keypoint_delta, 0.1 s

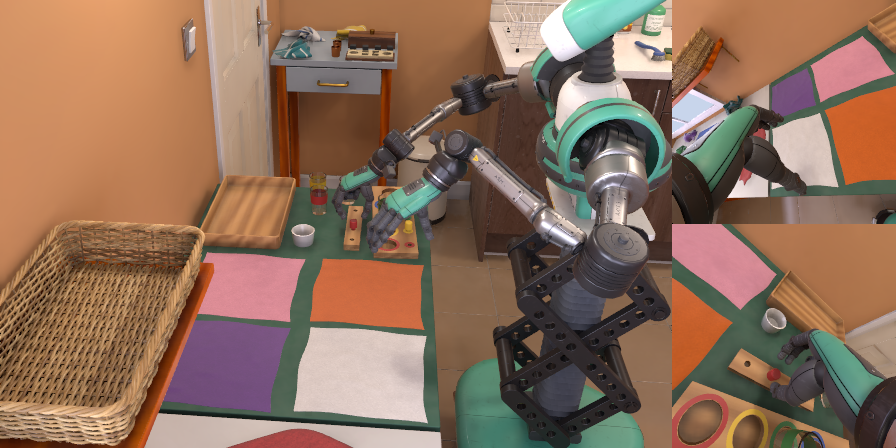R 52 933 1599, -1 100 0, -100 -1 9, 38, tips 15 20 124, 24 73 125, 6 73 125, -10 40 66, -21 39 59. L 133 747 1186, 0 100 0, 98 0 20, 96, tips 15 12 123, 21 -106 124, 4 -106 125, -13 -107 122, -28 -104 102. Base. Camera 1782, 0 52 86, 100 -1 0

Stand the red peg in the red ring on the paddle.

R500505500t500500500i500500500m500500500r500500500l500500500 L500500500 B500500500
